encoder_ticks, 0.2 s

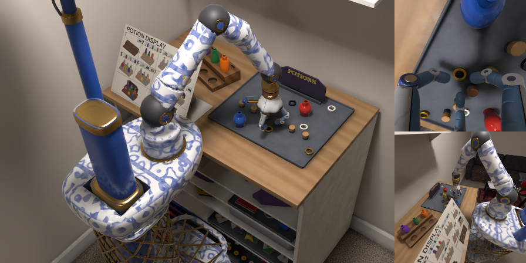R joints 15 38 -11 113 14 30 -42, 448 -178 40, 1 0 -100, 100 9 1, 40, tips 0 -28 133, 24 14 132, -24 14 133. Torso joints 587. Base. Camera -718 -935 1409, 50 49 -71, 65 -76 -7
2224,2477,1919,3333,2208,2393,1573,40,0,-28,133,24,14,132,-24,14,133,587,0,0,2048

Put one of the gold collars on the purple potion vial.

2229,2491,1925,3337,2213,2372,1569,40,0,-28,133,24,14,132,-24,14,133,587,0,0,2048
